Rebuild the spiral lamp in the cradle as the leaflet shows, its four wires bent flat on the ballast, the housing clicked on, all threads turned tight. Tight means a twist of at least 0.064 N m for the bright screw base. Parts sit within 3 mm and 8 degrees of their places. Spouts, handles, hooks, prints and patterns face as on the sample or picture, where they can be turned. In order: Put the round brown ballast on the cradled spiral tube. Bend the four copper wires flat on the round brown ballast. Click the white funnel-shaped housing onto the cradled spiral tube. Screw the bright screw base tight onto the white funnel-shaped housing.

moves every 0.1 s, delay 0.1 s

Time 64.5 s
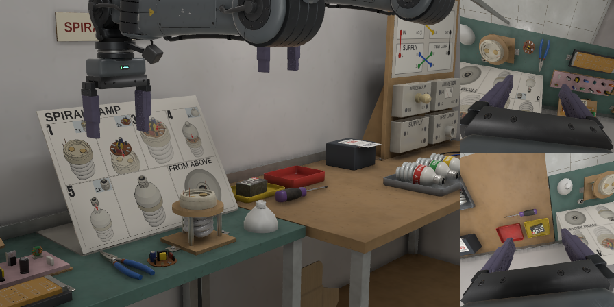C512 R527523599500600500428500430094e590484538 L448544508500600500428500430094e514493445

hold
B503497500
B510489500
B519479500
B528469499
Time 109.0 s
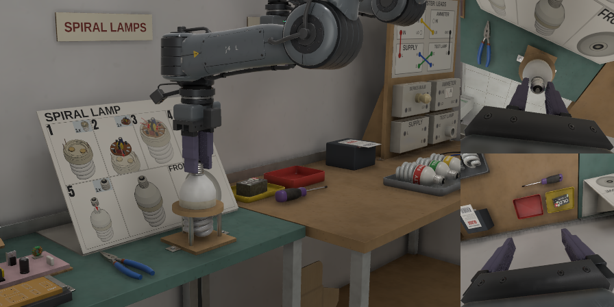C512 R531523650500600500428500431094e593484588 L482567532500600500556500583036e532501470

hold
L500500500500494500500
L500500500500483500500
L500500500500469500500
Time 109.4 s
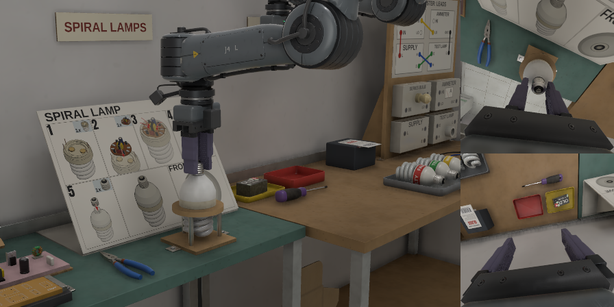C512 R531523650500600500428500431094e593484588 L482567532500600500552500585036e532501470

L500499501500456500500
L500499500500449500500
L501500500500446500500
L500500500500446501500
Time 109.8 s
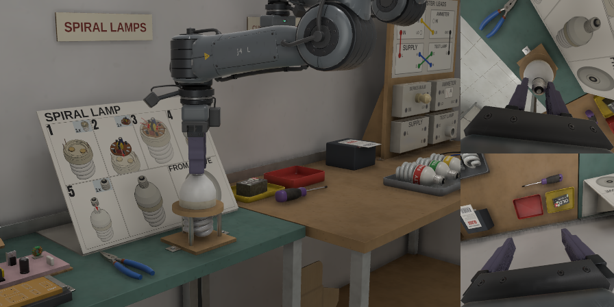C512 R531523650500600500428500431094e593484588 L482567532500600500494500600036e538502470

L500500500500446501500
L499500500500446500500
L500500501500446500500
L500499501500446500500
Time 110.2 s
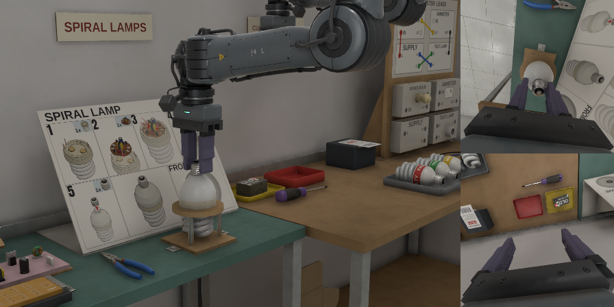C512 R531523650500600500428500431094e593484588 L482567532500600500422500563036e543502468

L500499500500447500500
L500500500500447500500
L500500500499446501500
L500500500499446500500
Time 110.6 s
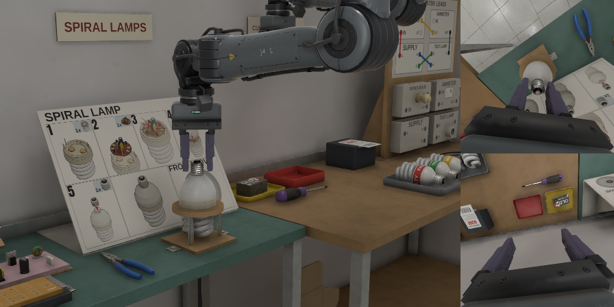C512 R531523650500600500428500431094e593484588 L482567532500600500401500486036e545502468

L499500500500446500500
L500500501500446500500
L500499500500446500500
L500499500500446500500
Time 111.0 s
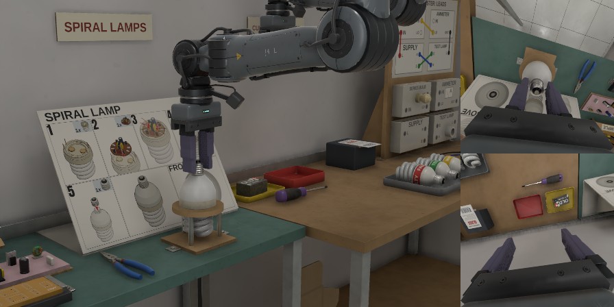C512 R531523650500600500428500431094e593484588 L482567532500600500443500418036e545502469

L500500500500446500500
L500500500499447500500
L499500500499446500500
L499499500500446501500
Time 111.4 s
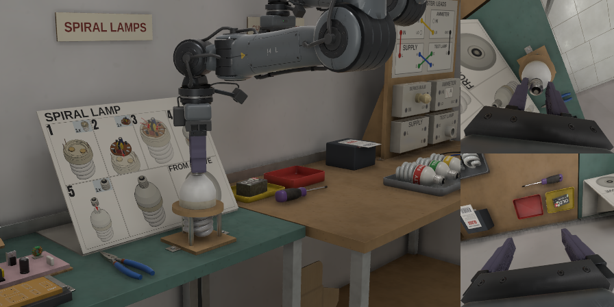C512 R531523650500600500428500431094e593484588 L482567532501600500522500402036e544502471

L500500500500446500500
L500500500500446500500
L499499501499446500500
L500500500499453500500
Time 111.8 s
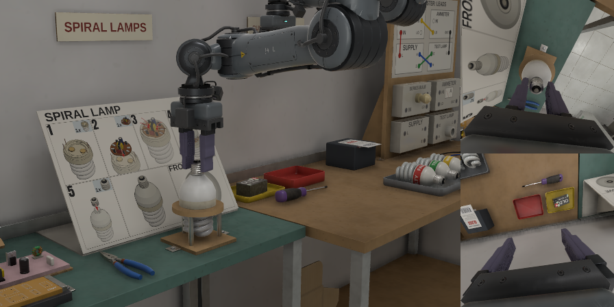C512 R531523650500600500428500431094e593484588 L482566532500600501587500450036e542502476

L500500500500464500500e499499507
L500500500500477500500
L500500499500490500500
hold
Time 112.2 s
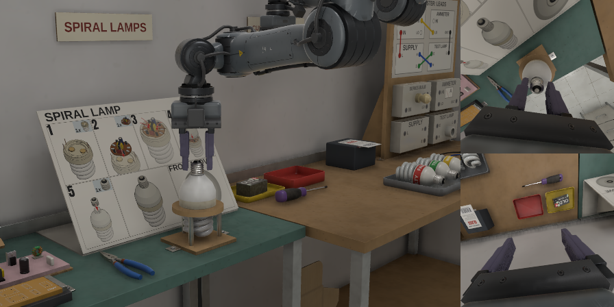C512 R531523650500600500428500431094e593484588 L482566533500600500600500505036e541501480

hold
hold
L500500500500500500481
hold
hold
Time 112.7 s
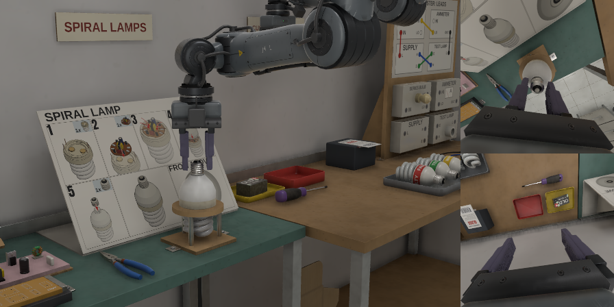C512 R531523650500600500428500431094e593484588 L482566533500600500600500507036e541501480

hold
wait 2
L500501500
L500502500
L500503500500505500500
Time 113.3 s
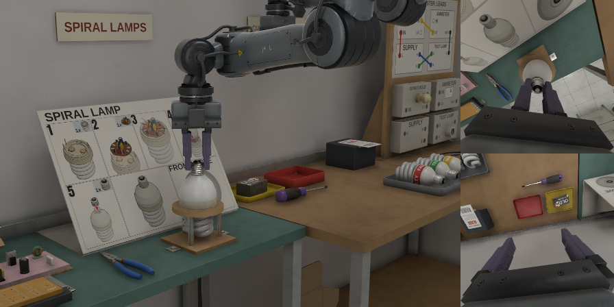C512 R531523650500600500428500431094e593484588 L482566533500600500600500507025e541501480

L501504499500514500500
L501504499500528500500
L501504499500543500500
L501505499500552500500
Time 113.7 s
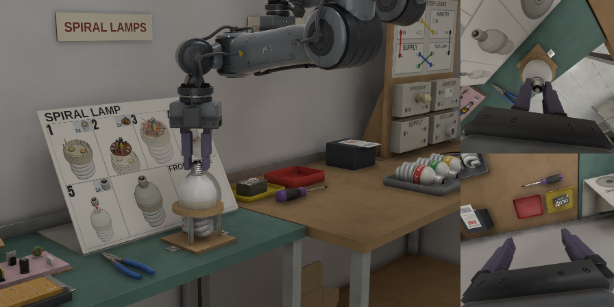C512 R530523650500600500428500431094e593484588 L482566533500600500597500476025e541502478

L501505500500554500500
L501505500500555500500
L501505499500556501500
L501505499500556501500
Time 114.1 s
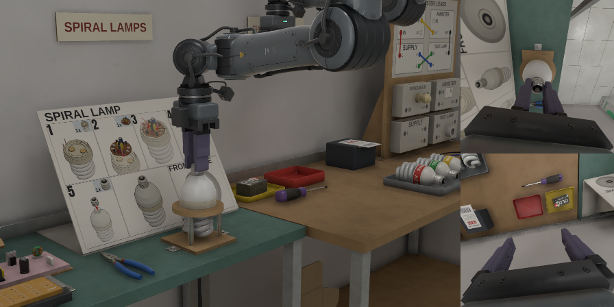C512 R530523650500600500428500431094e593484588 L481566533500600500549500413026e543502473

L502505499500556500500
L502504499499556500500
L502505499499556500500
L502505499500555500500
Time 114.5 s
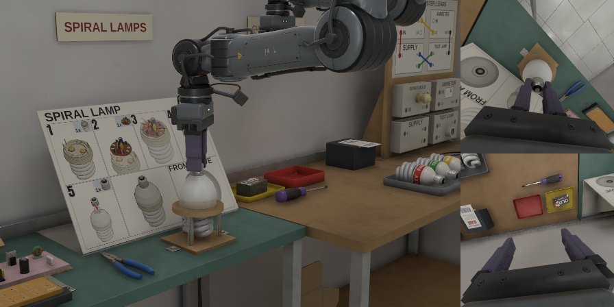C512 R530523650500600500428500431094e593484588 L481567533500600500468500405026e544502469

L502504498500555500500
L502505498499556500500
L502505498499556500500
L502505498499556500500
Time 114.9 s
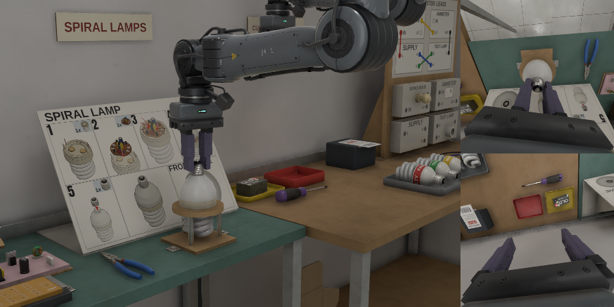C512 R530523650500600500428500431094e593484588 L481567533500600500409500459026e544502468

L502505498499555500500
L502504498499555500500
L502504497499556500500
L502504497500556500500
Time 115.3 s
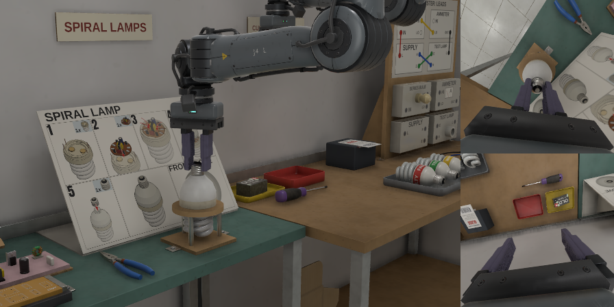C512 R530523650500600500428500431094e593484588 L482567533500600500408499540026e543502468

L502504497500555500500
L501505497499555500500
L501505497499556500500
L501505497499556500500
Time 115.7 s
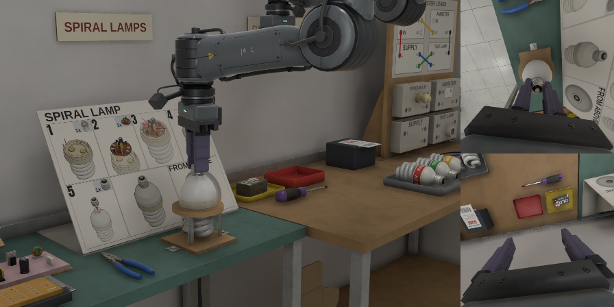C512 R530522650500600500428500431094e593484588 L482567533500600500468499595026e539502470

L501505497499555500500
L501506497499549499500e480497496
L501506497499539499500e488498495
L502506498500526500500e494499494
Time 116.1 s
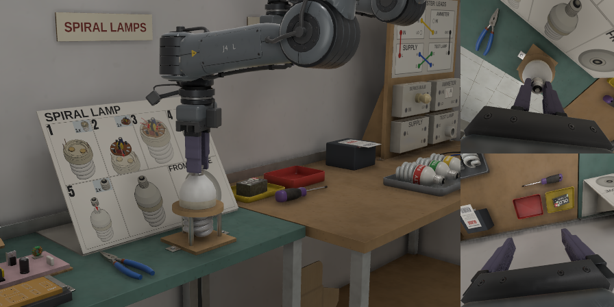C512 R530522650500600500428500431094e593484588 L482567533500600500541500591026e531501470

L502505498500512500500
L502504498499503499490
hold
hold
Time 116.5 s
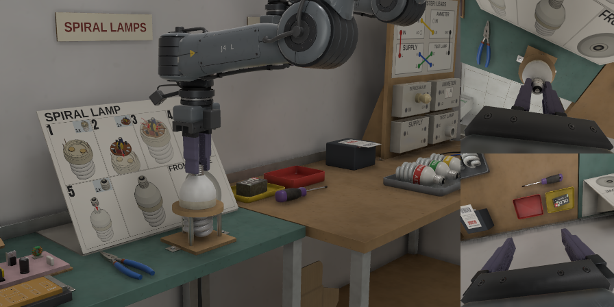C512 R530523650500600500428500431094e593484588 L482568533500600500555500583025e530501470

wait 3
Le502500496
Le509501496
Le513502496
Le514503497
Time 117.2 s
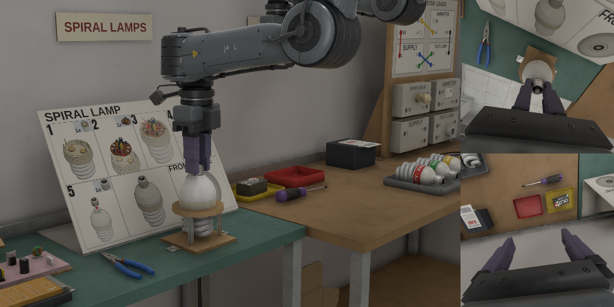C512 R530522650500600500428500431094e593483588 L482568533500600500555500583025e532501470

Le517503496
L502504498500500500500e513502494
Le510501496
Le509501496
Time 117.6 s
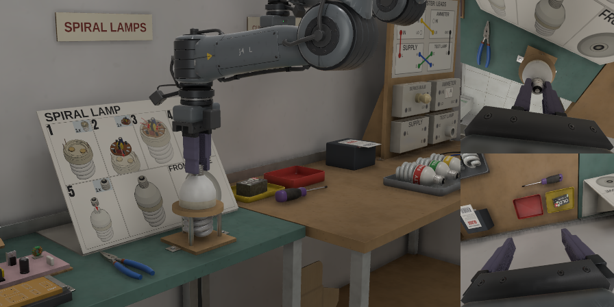C512 R531523650500600500428500431094e593484588 L482568533500600500555500583025e538502469

L502504499500500500540
L502503499500500500540
L501502499500500499540
L501502499500500499540
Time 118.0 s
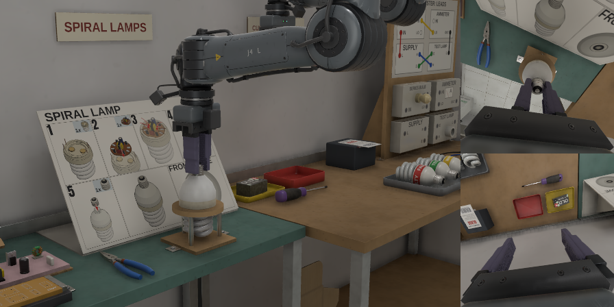C512 R530523650500600500428500431094e593484588 L482568533499600500555500583025e541502468

L498499501500500500540
L498498501500500501540
L499497500
L500494499
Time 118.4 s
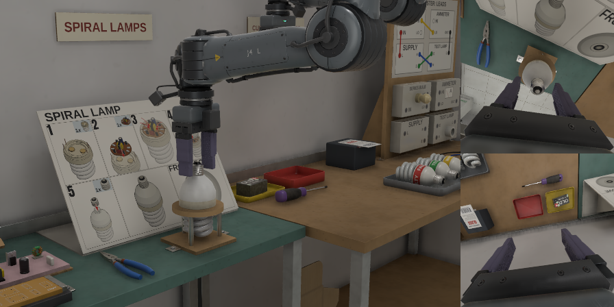C512 R531522650500600500428500431094e593484588 L482568533500600500555500583065e541502469

L501487500500499500500
L504479500500496500500
L508473499500489499500
L512468497500482499500e523499505
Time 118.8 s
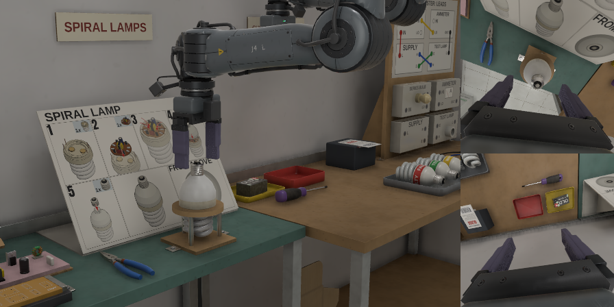C512 R531523650500600500428500431094e593484588 L482562532499600500553500585093e544502471

L515467496499477500500e522499498
L517471496499475500500
L514478497500479500500
L510485498500486500500
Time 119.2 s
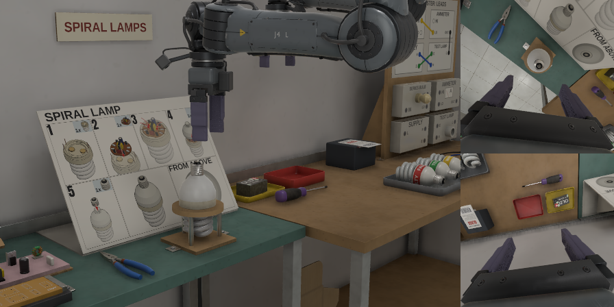C512 R531523650500600500428500431094e593484588 L488548531500600500523500597093e554502471

L506492499500492500500
L502497500
hold
hold
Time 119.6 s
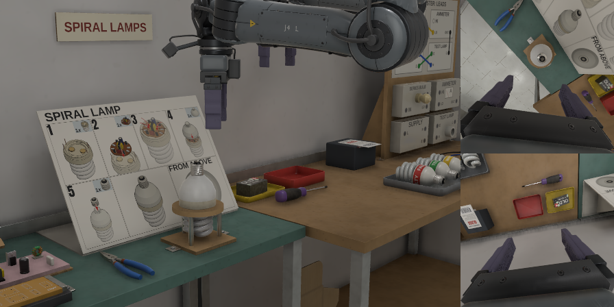C512 R531523650500600500428500431094e593484588 L491544530500600501509499600093e556502470

hold
hold
hold
hold
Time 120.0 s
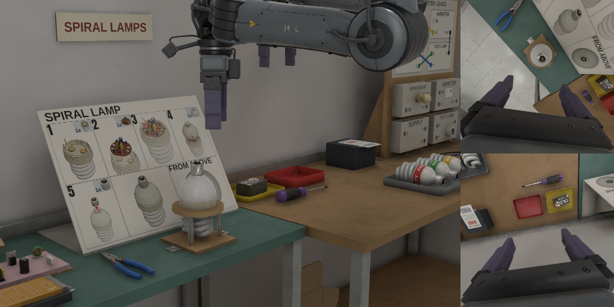C512 R531523650500600500428500431094e593484588 L491544530500600500509500600093e556502470

hold
hold
hold
hold
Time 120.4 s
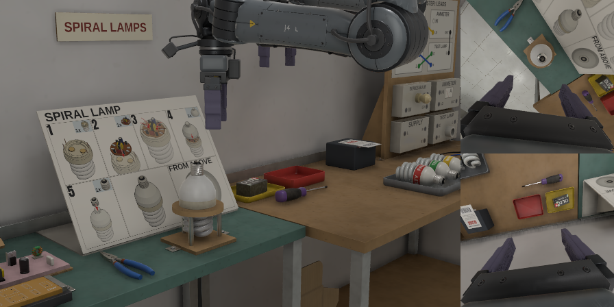C512 R531523650500600500428500431094e593484588 L491544530500600500509500600093e556502470

done
